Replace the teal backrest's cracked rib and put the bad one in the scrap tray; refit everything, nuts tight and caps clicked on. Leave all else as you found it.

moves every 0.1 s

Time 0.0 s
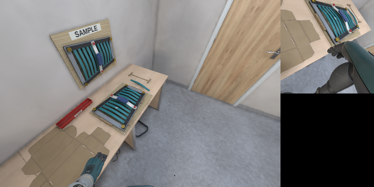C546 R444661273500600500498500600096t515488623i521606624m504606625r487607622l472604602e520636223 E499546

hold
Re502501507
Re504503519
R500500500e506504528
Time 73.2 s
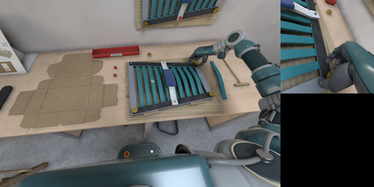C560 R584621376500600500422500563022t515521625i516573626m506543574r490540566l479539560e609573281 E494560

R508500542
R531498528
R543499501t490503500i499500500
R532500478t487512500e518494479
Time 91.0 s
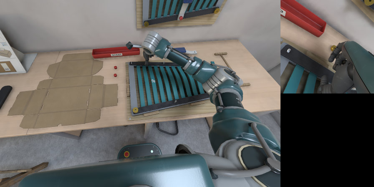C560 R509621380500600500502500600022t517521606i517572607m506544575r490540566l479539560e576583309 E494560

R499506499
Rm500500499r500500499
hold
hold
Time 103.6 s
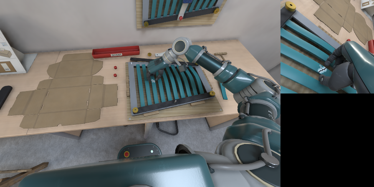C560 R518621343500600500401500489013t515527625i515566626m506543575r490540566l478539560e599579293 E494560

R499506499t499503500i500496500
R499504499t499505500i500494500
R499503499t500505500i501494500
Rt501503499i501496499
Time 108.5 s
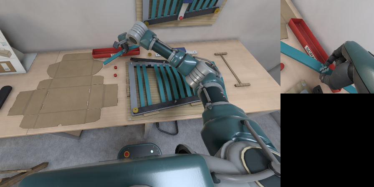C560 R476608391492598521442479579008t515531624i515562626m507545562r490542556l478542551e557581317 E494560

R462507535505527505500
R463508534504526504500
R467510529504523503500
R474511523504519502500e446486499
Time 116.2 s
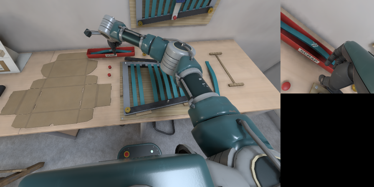C560 R459612395500600500488500599013t515527625i515567625m507544574r490540566l478539559e531565323 E494560

hold
R502499498500499500500
R518496494500495500500t500494500i500505500
R537492491500491500500i500506500
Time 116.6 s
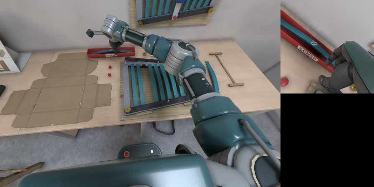C560 R462612394500600500485500599015t515526625i515568625m507544574r490540566l478539559e535565323 E494560

R553492488500487500500
R560493485500485500500e570502491
R563496483500484500500i500501500e572500485
R563497483499484500500
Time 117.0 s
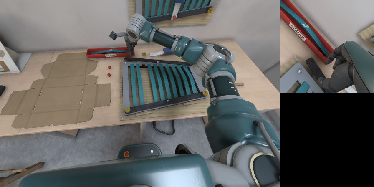C560 R487609387500600501464499593022t515521625i515573625m507544574r490540566l478539559e562566320 E494560

R562498484499483500500
R562498485499483500500
R563498484500484500500
R563499484500484500500e550494467
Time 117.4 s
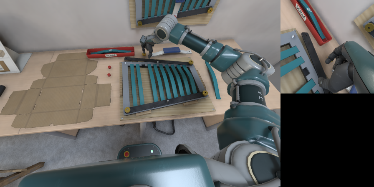C560 R513608381501600501444500583022t515521625i515573625m507544574r490540566l478539559e585566309 E494560

R562499484499484500500
R562499484499484500500
R562500483499484501500
R562501483500483501500
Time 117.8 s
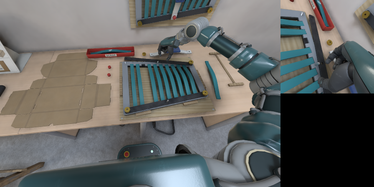C560 R535608375500600500429500570022t515521625i515573625m507544574r490540566l478539559e602564295 E494560

R562501484500483500500
R562501484500484500500
R562502484500484500500
R562503484500484500500e513494480
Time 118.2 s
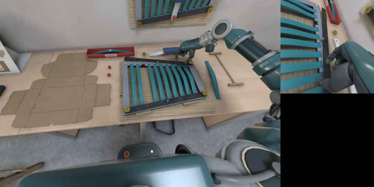C560 R560609369500600501415499553022t515521625i515573625m507544574r490540566l478539559e611563283 E494560

R562503484499483500500
R562503484500484499500
R561505483500484499500
R561506483500484500500
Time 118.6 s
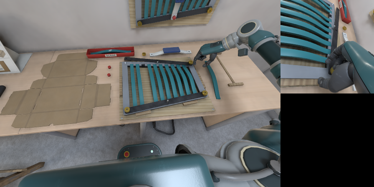C560 R586611363500600501405500532022t515521625i515573625m507544574r490540566l478539559e614561278 E494560

R560508484500484500500
R557511485500484499500
R546514487499487499500
R533516490499491499500
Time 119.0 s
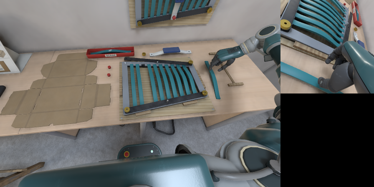C560 R610616356499600500401499511022t515521625i515573625m507544574r490540566l478539559e612563280 E494560

R517511494500495499500
hold
hold
hold
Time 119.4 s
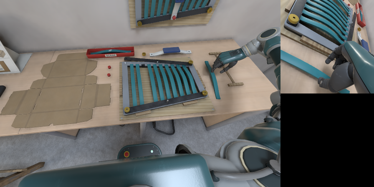C560 R613618355500600500400500508022t515521625i515573625m507544574r490540566l478539559e611564282 E494560

hold
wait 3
R499507500
R499514501t500501500i500499500
R499517501499500500500
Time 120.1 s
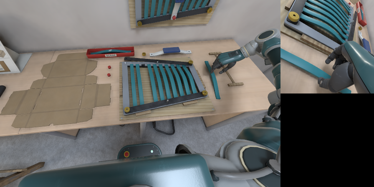C560 R613621356500600500400500508022t515521625i515573625m507544574r490540566l478539559e610565283 E494560

R499514499t500503500i500497500e495503507
R499511498t500506499i500495499m500500499
R499509498t500501500i500498500m499500500
R499508499
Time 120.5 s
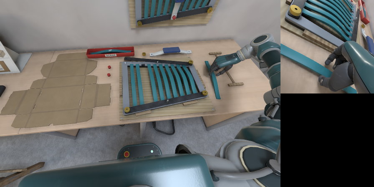C560 R614626356500600499400500508016t515525624i515569625m506543574r490540566l478539559e609566285 E494560

R499506499
hold
R499500498
Rt500503500i500497500
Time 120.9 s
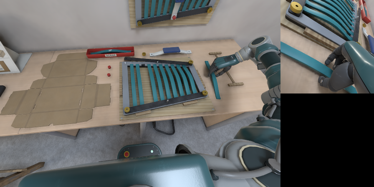C560 R614628356500600499400500508018t515524625i515570626m506543574r490540566l478539559e608567285 E494560

Rt500506500i500495500
Ri500495500
Rt500505500i500494500m501500500
Rt500505500i500494500
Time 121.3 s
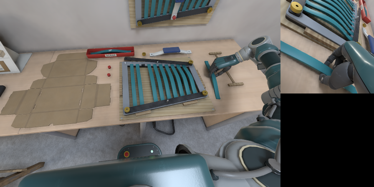C560 R614628356500600499400500508010t515529625i515564626m506543574r490540566l478539559e609567285 E494560

Rt500503500i500496500
Rt501508498i501492498m500500499
Rt501515495i502485495m500500497r500500497l500500497
Rt502521492i503480492l501500497
Rm500500497r500500497
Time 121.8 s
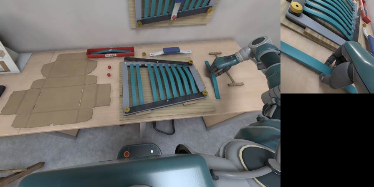C560 R614628356500600499400500508007t515531625i515563626m507544572r490540564l478539558e608567285 E494560

Rt502522492i504479492m500500497r500500497l501501498
Rt502521493m500500497l501500498
Rm500500497r500500497l500500498
Rm500500497r500500497l500500498
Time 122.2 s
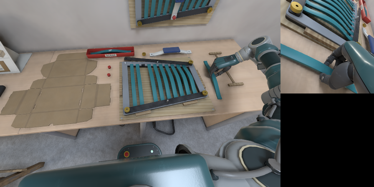C560 R614628356500600499400500508007t515531624i517562626m507544568r490540560l479540555e609567285 E494560

hold
Rm500500497r500501498l500501498
hold
hold
R498498498m500501498r499501499l500501499
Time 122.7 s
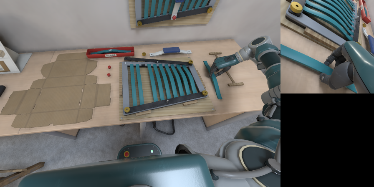C560 R614628356500600499400500508007t515531624i517562626m507544564r491541558l479541552e609567285 E494560

hold
hold
Rt503521493r500501499
hold
R499497499
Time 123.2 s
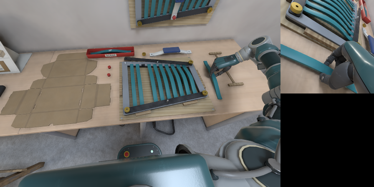C560 R613628356500600499400500508007t515531624i517562626m507545563r490542556l478542551e609567285 E494560

R499494499
R499490499
R499487498
R495480497
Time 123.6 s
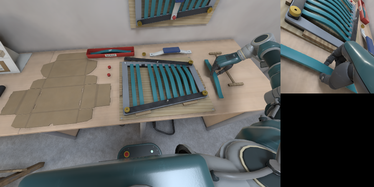C560 R614624356500600499400500508007t515531624i517562626m507545563r490542556l478542551e609565284 E494560

R487470497
R474464497500499500500
R460466496
R449474495500498500500
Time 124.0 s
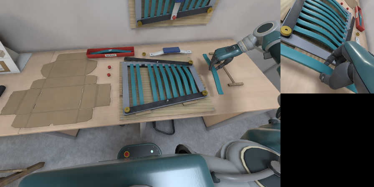C560 R604612355500600500400500507007t515531624i517562626m507545563r490542556l478542551e613562279 E494560

R443481494500498500500e505493491
R441487495500498500500
R441491495t504521493r500501499
R440494495500498500500
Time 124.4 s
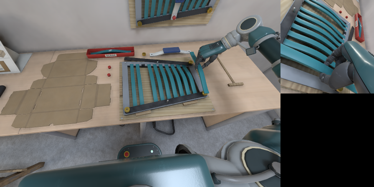C560 R581607354501600500400501504007t515531624i517562626m507545563r490543556l478542551e614560277 E494560

R440496494
R439497495501498501500
R439499495501498501500
R440501495500498501500e489504518
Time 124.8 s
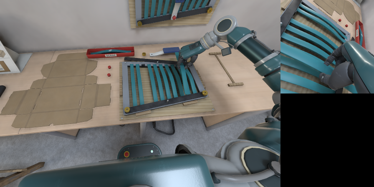C560 R554606352501600500400501501007t516531624i517562626m507545563r490543556l478542551e611563282 E494560

R440502494500498500500e486505521
R440503494e484507522
R439504494500498500500
R440506495
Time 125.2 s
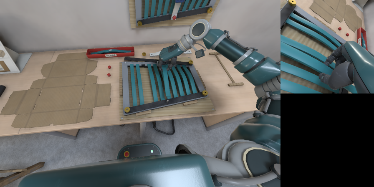C560 R530608350501600499400501499007t516531624i517562626m507545563r490543556l478542551e605565291 E494560

R441507495501498500500
R446510494
R453511495
R468512496500499500500e484506513
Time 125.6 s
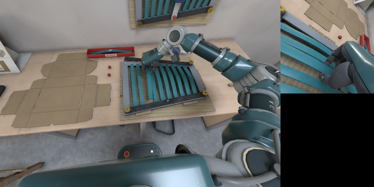C560 R509612349501600500400501497007t516531624i517562626m507545563r490543556l478542551e595570301 E494560

R485513498
R497512499
R500511499
R499507499
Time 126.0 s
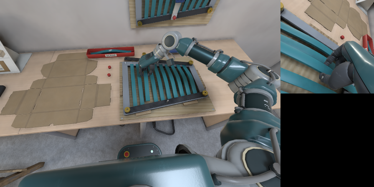C560 R507617349501600500400501496007t516531624i517562626m507545563r490543556l478542551e593571302 E494560

R499506499
hold
hold
R499499499
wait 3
R499500499
hold
hold
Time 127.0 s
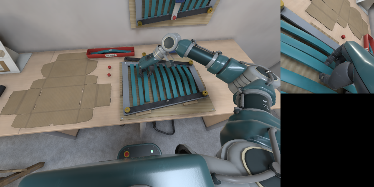C560 R507618349501600500400501496007t516531624i517562626m507545563r490543556l478542551e593572302 E494560

hold
R500503500500498502500
R501506500500496504500
R501507498500496503500
R500504496
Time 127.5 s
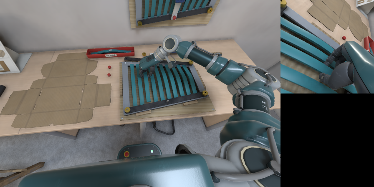C560 R508620349497600500400497493007t516531624i517562626m507545563r490543556l478542551e593574301 E494560

R499502496
R499502497
R499503498
R499503499501501500500
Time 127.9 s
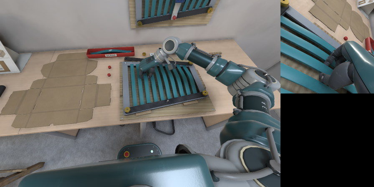C560 R508622348497600500400497492007t516531624i517562626m507545563r490543556l478542551e593575301 E494560

R499503499502501500500
R499503498503500500500
R500502498504498501500
R500501498506497501500
